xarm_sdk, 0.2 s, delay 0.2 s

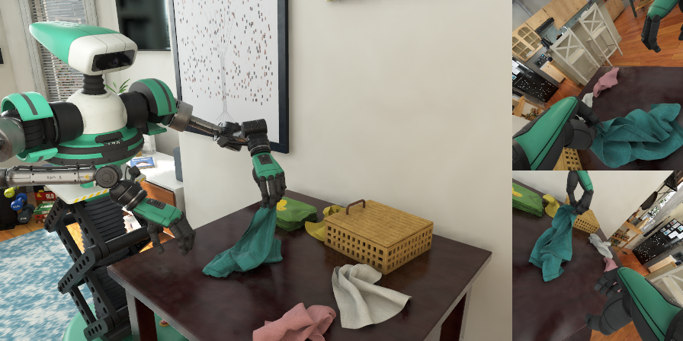R 553 -113 887, 8 4 -100, 76 64 9, 45, tips 15 17 124, 21 77 125, 4 77 125, -13 77 122, -28 80 109. L 590 178 912, 8 -4 -100, -86 51 -9, 0, tips 6 -53 118, 18 -54 124, 3 -63 128, -13 -52 122, -28 -54 109. Camera 1264 -603 1352, -63 71 -32, 75 66 -3
right.set_servo_cartesian([553.5, -112.8, 886.7, 175.0, 0.9, 129.8])
right.set_gripper_position(402)
right.move_thumb(15.1, 16.7, 124.4)
right.move_index(20.9, 76.9, 125.2)
right.move_middle(3.9, 77.3, 125.3)
right.move_ring(-12.6, 77.5, 121.6)
right.move_little(-28.0, 79.7, 109.2)
left.set_servo_cartesian([590.4, 177.9, 911.9, -175.0, 0.1, -120.6])
left.set_gripper_position(0)
left.move_thumb(5.6, -53.4, 117.9)
left.move_index(18.2, -54.5, 124.4)
left.move_middle(3.1, -62.7, 127.6)
left.move_ring(-12.7, -52.4, 122.4)
left.move_little(-28.0, -53.6, 109.5)

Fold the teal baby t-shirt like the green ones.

right.set_gripper_position(401)
right.move_thumb(14.8, 16.4, 124.5)
right.move_index(21.2, 76.7, 125.0)
right.move_middle(3.8, 77.3, 125.3)
right.move_little(-28.0, 79.8, 109.2)
left.set_servo_cartesian([628.4, 198.6, 899.5, -174.9, 0.3, -120.6])
left.move_thumb(19.9, -74.8, 104.7)
left.move_index(19.5, -37.1, 116.2)
left.move_middle(4.2, -46.2, 119.8)
left.move_ring(-12.5, -52.2, 122.0)
